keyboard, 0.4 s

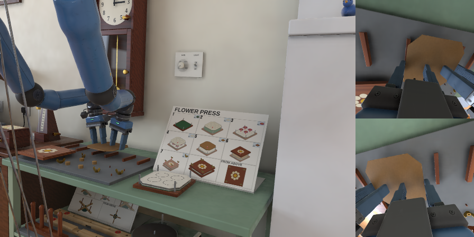R -261 290 1293, -18 98 10, 85 20 -49, 48. L -359 290 1350, 17 98 -10, 85 -20 -49, 48. Base. Camera 1105, 1 12 99, 100 -5 0

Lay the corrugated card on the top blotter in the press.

R> d52 r2 s75 q2 x1 L> d51 r2 s78 q1 x1
